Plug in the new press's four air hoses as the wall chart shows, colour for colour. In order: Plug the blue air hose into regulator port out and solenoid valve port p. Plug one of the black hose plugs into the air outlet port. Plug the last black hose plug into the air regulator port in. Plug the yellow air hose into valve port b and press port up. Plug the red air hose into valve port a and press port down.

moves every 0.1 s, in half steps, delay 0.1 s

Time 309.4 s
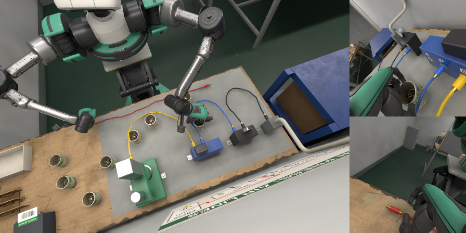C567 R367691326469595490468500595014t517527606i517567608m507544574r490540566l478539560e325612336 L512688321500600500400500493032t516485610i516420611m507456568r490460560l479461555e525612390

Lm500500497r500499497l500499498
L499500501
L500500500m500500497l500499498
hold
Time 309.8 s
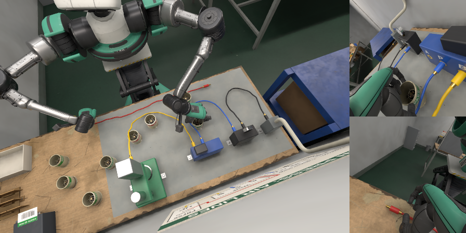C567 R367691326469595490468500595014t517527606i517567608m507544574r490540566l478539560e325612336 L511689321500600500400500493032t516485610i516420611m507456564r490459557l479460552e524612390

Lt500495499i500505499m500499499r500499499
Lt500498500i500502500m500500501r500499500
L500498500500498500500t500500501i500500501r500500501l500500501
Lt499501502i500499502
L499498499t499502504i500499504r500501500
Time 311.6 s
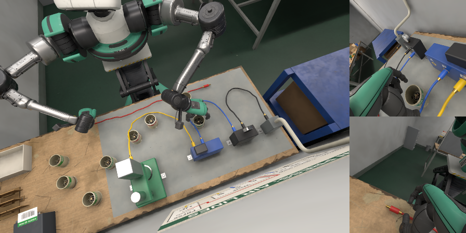C567 R367691326469595490468500595014t517527606i517567608m507544574r490540566l478539560e325612336 L511679321500600500400500492048t515496624i515410626m507457574r490459566l479461559e525609391

L515478536491472503500t500489484i501510484
L520474550490462504500t500490489i501510492
L520480556489454505500t501490495i501510498
L516490554487450504500i501505500e519496534
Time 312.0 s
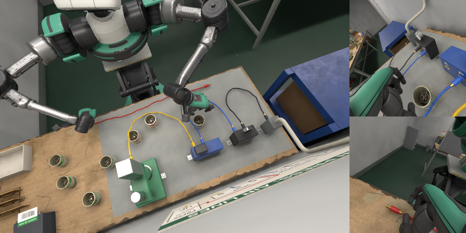C567 R367691325469595490468500595014t517527606i517567608m507544574r490540566l478539560e325612336 L514674328498600495404497474028t516483608i516424608m507457574r490459566l479461560e529608397

L511498553487450501500t501498499i501505499e515496530
L509502550487450501500i500503500e513490529
L507504548489450500500t500501500i500503500e512494527
L507506548489450500500t500497500e513502526
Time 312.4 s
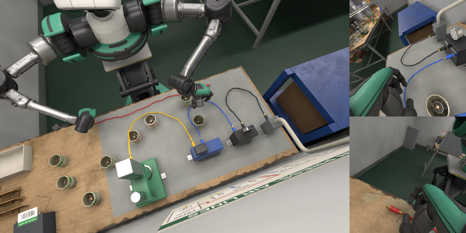C567 R367691325469595490468500595014t517527606i517567608m507544574r490540566l478539560e325612336 L516673339501599484419491441018t517477606i517432608m507457574r490459566l479461560e532607405

L507506548489452500500t500496500e516508532
L506504547489452497500t500496499i501504498r500500499l500500499e515508530
L506504547489452497500t500499500i500500499r500501500e513508529
L506504547490450495500t500499500i500499500
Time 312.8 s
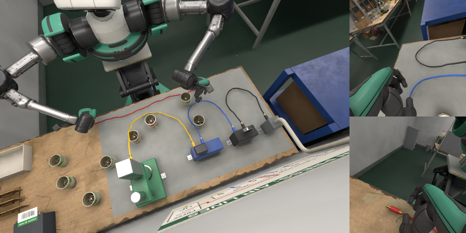C567 R367691326469595490468500595014t517527606i517567608m507544574r490540566l478539560e325612336 L518675349509597477445486418014t517474606i517434607m507457574r490459566l479461560e535608411

L507506545489450494500
L507506545490452493500l500500501
L507508545493452493500
L504510545496452493500
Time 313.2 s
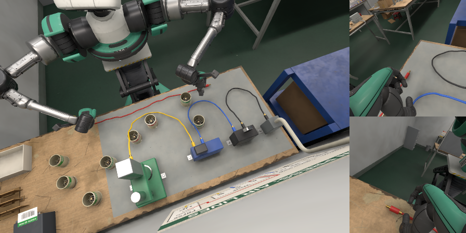C567 R367691326469595490468500595014t517527606i517567608m507544574r490540566l478539560e325612336 L520676358522594475477480405013t517473606i517433607m507457574r490460566l478461559e538610418

L502524545504454496500
L502540545514456498500
L500552544523460501500
L498556538527464505500e498514480
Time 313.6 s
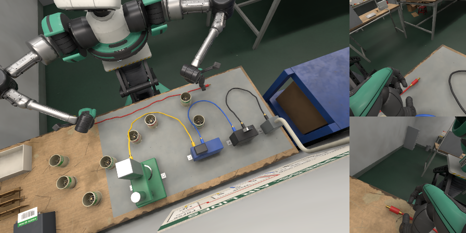C567 R367691326469595490468500595014t517527606i517567608m507544574r490540566l478539560e325612336 L521681369533593487509483402013t517473606i517433607m507457574r490460566l478461560e539614421

L498546530523474503500
L499530520516482502500
L498514510
L498502504501498501500
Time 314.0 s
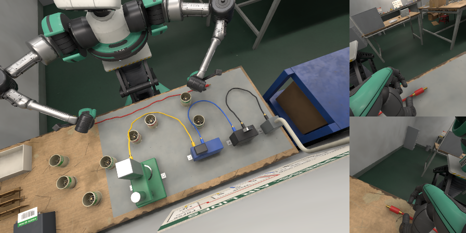C567 R367691325469595490468500595014t517527606i517567608m507544574r490540566l478539560e325612336 L521691376532594509530499405013t517473606i517433607m507457574r490460566l478461560e538617417

L499498501
hold
L501502499
R492508497 L508510503
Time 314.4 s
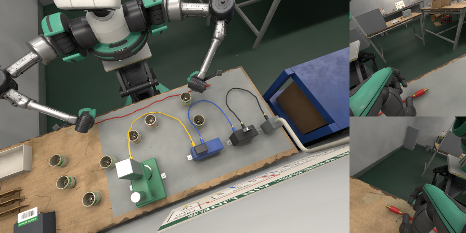C567 R367691326469595490468500595014t517527606i517567608m507544574r490540566l478539560e325612336 L521691377531595510531500405013t517473606i517433607m507457574r490460566l478461560e538617417

R483520494 L514522506500498500500
R475532494 L520534509
R472538491 L524542511500498500500
R480536494 L518538508500498500500
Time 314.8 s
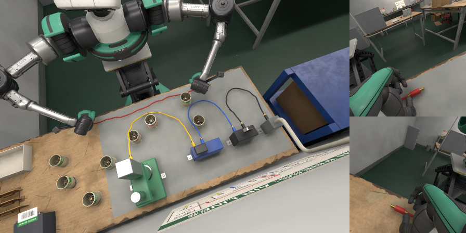C567 R363696324469595490468499595014t517527606i517567608m507544574r490540566l478539560e324614336 L524697378531595510532500405013t517473606i517433607m507457574r490460566l478461560e539618418

R492528497 L507530504
R499518501 L501520501
R500512500 L500514500
R500506500499502499500e494510503 L500506500
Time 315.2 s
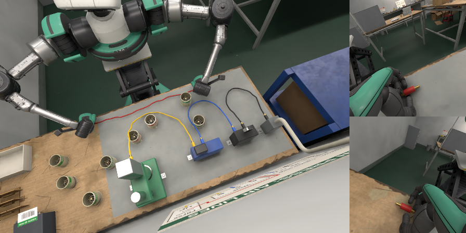C567 R361701324469595490468500595013t517527606i517567608m507544574r490540566l478539560e324616336 L526702379531594511532500405013t517473606i517433607m507457574r490460566l478461560e539621418

Lt500501501
hold
Li500500501
Rt500502501i500498501 Lt500498501i500502501
R499500501t500504501i500495501 L500500500t500496501i500504501
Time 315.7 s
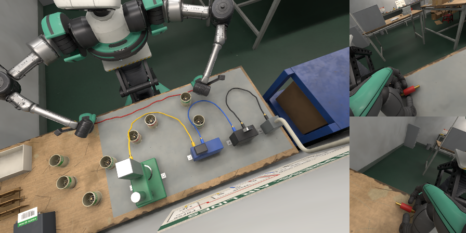C567 R361701323470595489469501595013t517527606i518567607m507544574r490540566l478539560e323617337 L526702379531595510532500405013t518473606i518433607m507457574r490460566l478461560e539621418

R499496501501500501500i500495500 L500498500
R500496500t500504500i501495500 L500498500t500496500i501505500
Ri501495500 L500498500i501505500
Rt500502500i501495500 Li501505500
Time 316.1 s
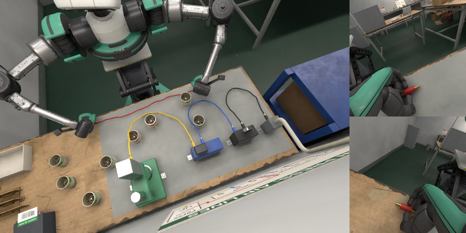C567 R361701324469595490469500595006t518532607i518561608m507544574r490540566l478539560e323617337 L526702379531595510532500405006t518468606i518438608m507457574r490460566l478461560e539621418

Rt500502500i500495500 Lt500498500i500505500
Rt500503498i500496497r500500499 L500498500t500501500i499500500
Rt502513492i503487491m500500498r500500497l501500498 Lt501491495i502509494m500500499r500499498l501499498
Rt503522485i505480484m500500497 Lt502481489i504517488m500500497r500500497
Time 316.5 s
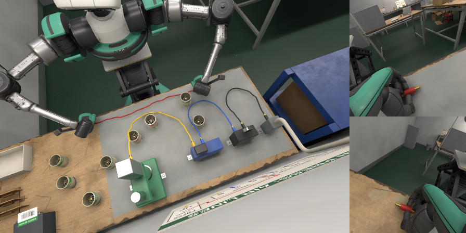C567 R361701324469595490469500595002t517533606i518557607m507544574r490540566l478539560e323617337 L526702379531595510532500405004t518468606i518441608m507457574r490460566l478461560e539621418

Rt503524484i505478483m500500497r500500497l501500497 Lt503475484i505522483r500500497l501500497
Rt503525484i506476483m500500497r500500497 Lm500500497r500500497l501500497
Rm500500497l500500498 Lt503475484i505523483m500500497r500500497
Ri506476482m500500497r500500497l500500498 Lm500500497r500500497l500500498
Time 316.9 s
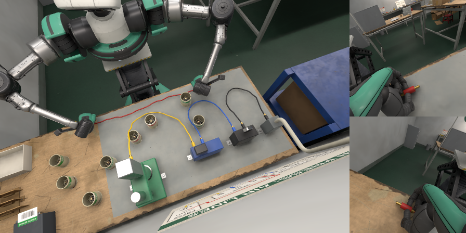C567 R361701324469595490469500595000t518535605i518557608m507544570r491540562l479539557e323617337 L526702379531595510532500405000t518465605i519443607m507457570r490460562l479461556e539621418

Ri506476481m500500497l500500498 Lm500500497r500500497l500500498
Rm500500497r499500497l500501498
Li505524482m500500497r500499497l500499498
Rm500500497r500501498l500501498
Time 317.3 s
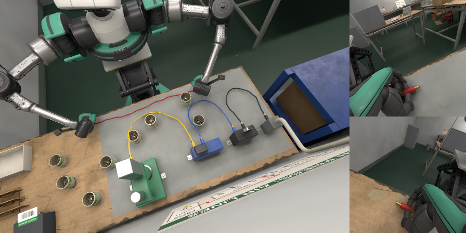C567 R361701324469595490469500595000t518535606i518557608m507544566r490540559l479540554e323617337 L526702379531595510532500405000t518464605i519443607m507456567r490460559l479460554e539621418

R500494500 L500494500m500500497l500499498
R501484501 L499484501
R504468502500498500500m500501499r499501499l500501498 L497468500m500499498r500499499l500499499
R506452500497496500500 L496452498500502500500
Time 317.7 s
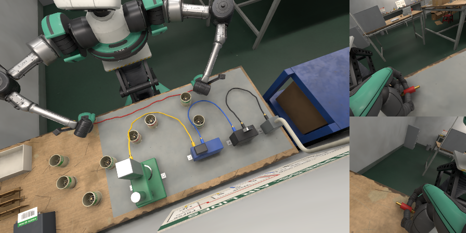C567 R361699324469595490468500595000t518535606i518557608m507544563r490541557l478541552e322617337 L525700379531595510532500405000t518464605i519443607m507456563r490459557l478459552e539620418

R506434497493490498500 L494434494496510498500
R509420495489482497500r500502499 L495416491492518494500m500499500r499498499e502472520
R512406492485474495500e485464517 L497402489487526493500e501466521
R512398489482468495500 L498394486486532494500e501464527
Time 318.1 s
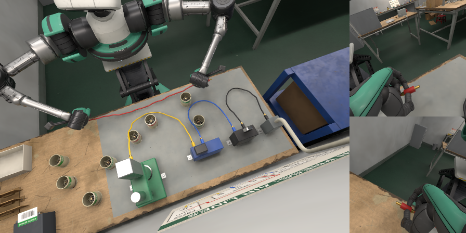C567 R363684323472594481459506591000t518535606i518557608m507545563r490542556l478542551e319613340 L525685377534594503523495403000t518464605i519443607m507455563r490457556l478458551e539616422

R517394486479464495500 L500392483483536494500
R523402486479462492500 L502398482483536494500e491440525
R539420483479462490500 L506416475482538495500e489448524
R557436479479460487500 L512432466480540497500
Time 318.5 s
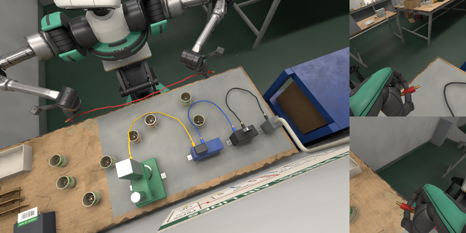C567 R368662319485591461438522575000t518535606i518557608m507545563r490543556l478542551e317604344 L525662372535592482497482402000t518464605i519443607m507455563r490457556l478458551e539607428

R576448478479458484500 L517448462479540498500
R585456480481458482500 L519458460477540499500
R587460478482458481500 L521460458479542501500
R587462478482458478500e524476494 L521460458477542502500
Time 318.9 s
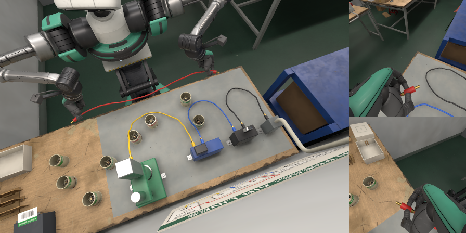C567 R385651314510584447422539549000t518535606i518557608m507545563r490543556l478542551e321599343 L528652363526587458468467411000t518464605i519443607m507455563r490457556l478458551e538605434

R587464475486458477500e520480495 L518464455477542505500
R587466473489458477500e519486493 L515470452480542508500
R583472463492460480500e519492491 L510490441486540508500
R579480453498460483500 L501510428493538507500
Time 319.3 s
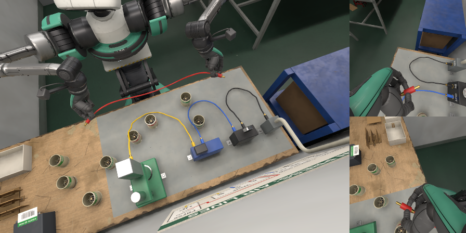C567 R405643308539575447419555520000t518535606i518557608m507545563r490543556l478542551e326595341 L531644352507580440446453431000t518464605i519443607m507455563r490457556l478458551e539608440

R575488443503462489500 L491532415498536507500
R574494436504464493500 L483544406501536507500e493472440
R574494433506464494500 L480550403503534506500
R573494434506464494500 L481550405503534506500
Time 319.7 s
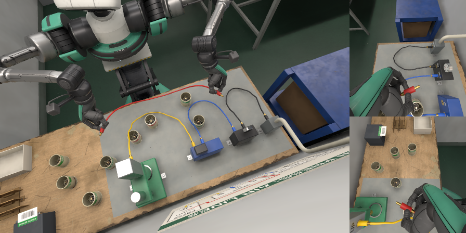C567 R422640297556573462420561499000t518535606i518557608m507545563r490543556l478542551e334594337 L528651334487579440432449448000t518464605i519443607m507455563r490457556l478458551e538604432

R568496438506466494500 L481554410503534506500
R564496442504470496500 L482556417503532506500
R549498456503476497500 L486560436503524503500
R533500471503482497500 L488564456503516503500
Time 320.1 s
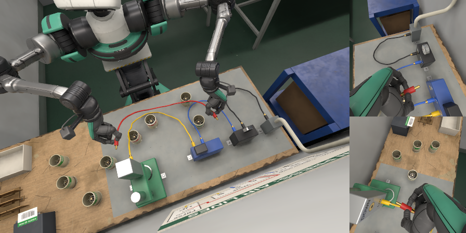C567 R437639285565573479424563483000t518535606i518557608m507545563r490543556l478542551e346596332 L524663315470580448423448464000t518464605i519443607m507455563r490457556l478458551e535603416

R522500482501488499500t502524484i506476480 L489570474501512501500e491514464
R516500491501492499500e517498498 L491572484501508501500
R511498495501494499500 L493570487501506501500
R510496493501494499500 L495566489499506501500
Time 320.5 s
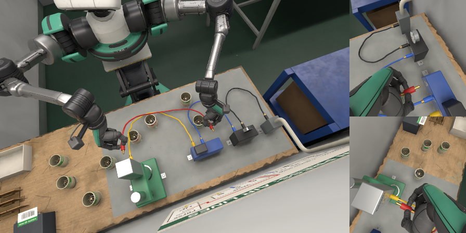C567 R441639282567573487427564477000t518535606i518557608m507545563r490543556l478542551e352597330 L522677310465580451421447469000t518464605i519443607m507455563r490457556l478458551e533606407

R510500496500494500500 L493554493499506501500
R507500496500496500500 L497536494
L497518497
hold
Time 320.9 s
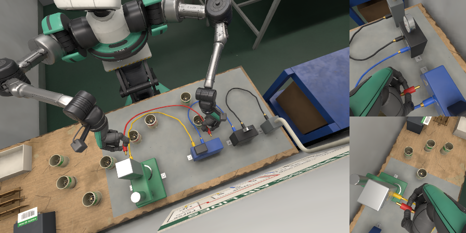C567 R443639281568573489428564475000t518535606i518557608m507545563r490543556l478542551e354597330 L522688308463580452420447472000t518464605i519443607m507455563r490457556l478458551e533610404

hold
hold
hold
hold
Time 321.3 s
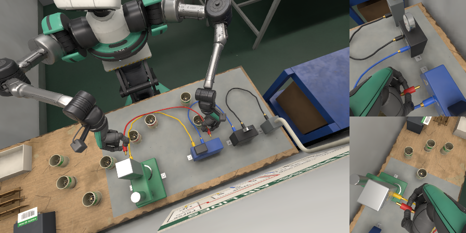C567 R443639281568573489428564475000t518535606i518557608m507545563r490543556l478542551e354597330 L521688308463580452420447472000t518464605i519443607m507455563r490457556l478458551e533610404

hold
hold
hold
hold
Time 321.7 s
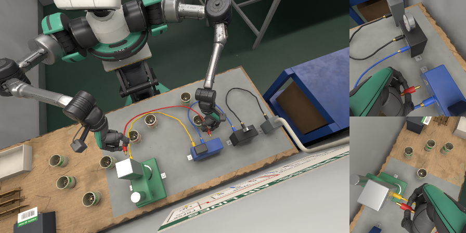C567 R443639281568573489428564475000t518535606i518557608m507545563r490543556l478542551e354597330 L521688308463580452420447472000t518464605i519443607m507455563r490457556l478458551e533610404

hold
hold
hold
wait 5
R499496493504496502500 L503506497503500500500
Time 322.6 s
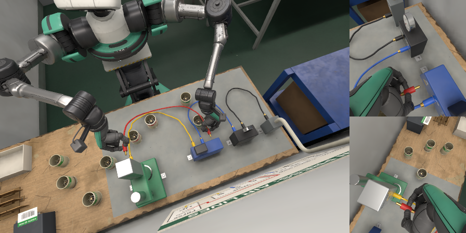C567 R443639281568573489428564475000t517535606i518557608m507545563r490543556l478542551e354597330 L521688308463580452420447472000t518464605i519443607m507455563r490457556l478458551e533610404

R498494483508494503500 L504514493504500502500
R498496480508494503500 L505516487504500502500
R502498482507494502500 L506514486504500502500
R502496484 L505508487
